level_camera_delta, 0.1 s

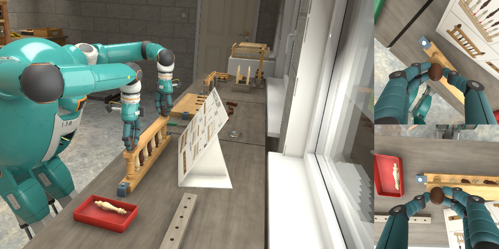R -164 436 969, 0 100 0, 13 0 99, 19, tips 0 -19 145, 12 18 145, -12 16 146. L -77 437 1338, 0 100 0, 55 0 -83, 20, tips 0 19 145, 12 -19 146, -12 -18 146. Base. Camera 594, 2 35 94, 100 -6 0

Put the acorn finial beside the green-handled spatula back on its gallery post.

R498502500500560500485t500515494i500488496m500489496 L499502500501559500485t500483494i500513495m500512495 B500500500
